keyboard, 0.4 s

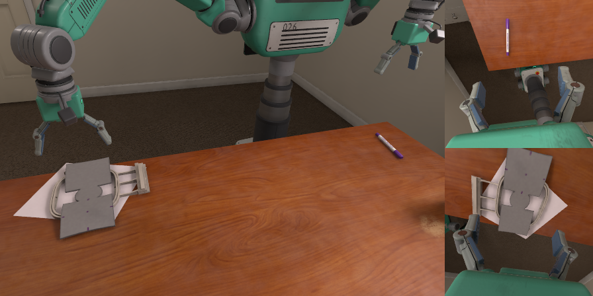R -307 375 505, 0 100 -1, -94 0 -35, 116. L 509 266 784, 0 100 0, -92 0 -39, 116. Camera 504, 3 58 81, 100 -5 0

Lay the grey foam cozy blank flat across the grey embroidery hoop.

R> a1 r12 w5
